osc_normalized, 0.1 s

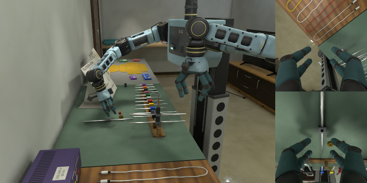R 462 -109 66, -34 10 -93, -26 -96 -1, 49, tips 19 -33 131, 19 32 131, -19 32 131, -19 -33 131. L 295 409 313, -2 1 -100, 56 -83 -1, 50, tips 19 33 131, 19 -33 131, -19 -33 131, -19 33 131. Base. Camera 734 1026 579, -34 -88 -33, -93 36 -1

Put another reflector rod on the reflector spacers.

[-0.002, 0.001, -0.005, -0.003, -0.003, 0.002, 0.11, 0.000, 0.000, 0.000, 0.000, 0.000, 0.000, 0.000, 0.000, 0.000, 0.000, 0.000, 0.000, 0.000, 0.000, 0.000, 0.000, 0.000, 0.000, 0.11, 0.000, 0.000, 0.000, 0.000, 0.000, 0.000, 0.000, 0.000, 0.000, 0.000, 0.000, 0.000, 0.000, 0.000, 0.000]
